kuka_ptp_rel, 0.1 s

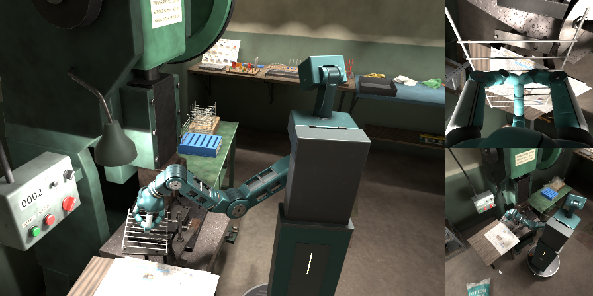R joints -117 58 77 -23 -92 -142, -169 570 976, -16 18 -97, -29 -95 -12, 1, tips 0 -8 137, 7 4 137, -9 5 137. Torso joints 545. Base. Camera -987 257 1754, 88 6 -47, 8 -100 3

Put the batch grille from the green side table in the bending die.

PTP_REL {A1 0.92, A2 0.58, A3 -5.83, A4 -0.33, A5 1.67, A6 2.14}
GRIP(0.2)
